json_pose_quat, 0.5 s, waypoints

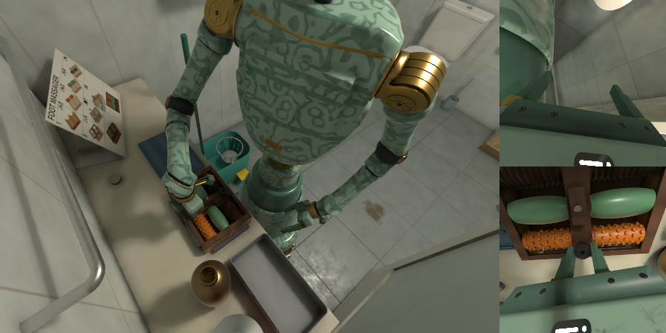R 415 -147 836, 0 -1 -100, 20 98 -1, 29. L 175 135 635, 46 -61 -64, 89 29 36, 110. Base. Camera 618 162 1606, -50 -25 -83, -53 85 6
{"right": {"position": [0.415, -0.147, 0.836], "rotation": [0.002, 0.102, 0.995, -0.003], "gripper": 0.029}, "left": {"position": [0.175, 0.135, 0.635], "rotation": [0.412, 0.590, 0.688, -0.094], "gripper": 0.110}, "base": [0.000, 0.000, 0.000]}

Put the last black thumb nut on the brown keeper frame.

{"right": {"position": [0.414, -0.147, 0.835], "rotation": [0.002, 0.576, 0.818, -0.003], "gripper": 0.015}}
